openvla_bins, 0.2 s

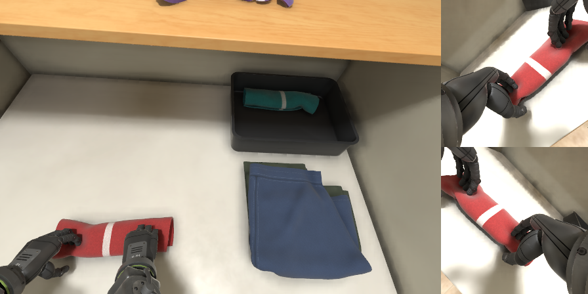R -187 239 481, -16 51 84, -21 -85 48, 39, tips 13 13 104, 18 65 106, 3 65 105, -10 66 102, -23 67 92. L -338 243 468, 2 50 86, -9 86 -50, 39, tips 13 -14 104, 18 -65 105, 3 -66 105, -10 -65 102, -23 -67 92. Base. Camera 590, 7 -52 -85

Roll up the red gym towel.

128 120 122 124 129 127 124 128 128 128 128 128 128 128 128 128 128 128 128 128 128 128 128 119 123 123 127 128 120 128 128 128 128 128 128 128 128 128 128 128 128 128 128 128 128 128 128
